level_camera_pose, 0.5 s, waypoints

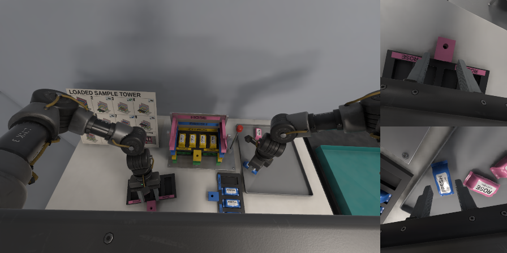R 298 722 268, 0 100 0, 66 0 75, 42. L -170 724 122, 7 87 -49, -99 1 -14, 50. Base. Head 1 56. Camera 772, 0 83 56, 100 0 0
R575680317500600500566500575042 L457681281507587451401501486050 B500500500 E500500

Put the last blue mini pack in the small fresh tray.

R574686317499600500566500575042
